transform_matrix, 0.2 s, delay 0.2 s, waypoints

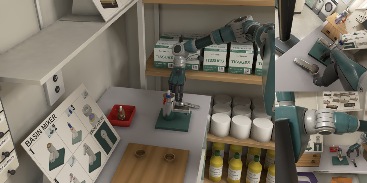R 440 -416 944, -1 0 -100, -3 100 0, 66, tips 15 6 124, 24 87 125, 6 87 125, -10 40 66, -22 39 60. Base. Camera 211 978 1753, 27 -83 -48, -96 -28 -5
matrix: -1.000 -0.029 -0.009 0.440 -0.029 1.000 0.000 -0.416 0.009 0.000 -1.000 0.944; gripper: 0.066; thumb: 0.015 0.006 0.124; index: 0.024 0.087 0.125; middle: 0.006 0.087 0.125; ring: -0.010 0.040 0.066; little: -0.022 0.039 0.060
base: 0.000 0.000 0.000

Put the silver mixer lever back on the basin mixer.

matrix: -1.000 -0.028 -0.009 0.435 -0.028 1.000 -0.001 -0.417 0.009 -0.001 -1.000 0.914; gripper: 0.055; thumb: 0.015 0.012 0.124; index: 0.024 0.081 0.125; middle: 0.006 0.081 0.125; little: -0.021 0.039 0.060
base: 0.000 0.000 -0.001
